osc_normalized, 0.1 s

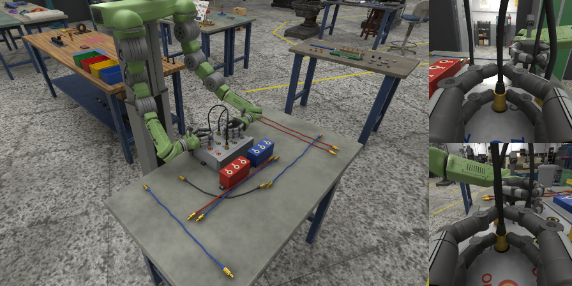R 445 -118 117, 28 96 -5, 96 -28 -1, 3, tips 18 -8 146, 18 10 146, -18 13 145, -18 -12 145. L 514 -57 119, -14 -99 1, -99 14 1, 2, tips 18 8 146, 18 -10 147, -18 -13 145, -18 13 145. Base. Camera 1046 -976 852, -44 66 -60, 84 55 -1

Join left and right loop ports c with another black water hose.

[0.000, 0.000, 0.000, 0.000, 0.000, 0.000, 1.00, 0.000, 0.000, 0.000, 0.000, 0.000, 0.000, 0.000, 0.000, 0.000, 0.000, 0.000, 0.000, 0.000, 0.000, 0.000, 0.000, 0.000, 0.000, 1.00, 0.000, 0.000, 0.000, 0.000, 0.000, 0.000, 0.000, 0.000, 0.000, 0.000, 0.000, 0.000, 0.000, 0.000, 0.000]
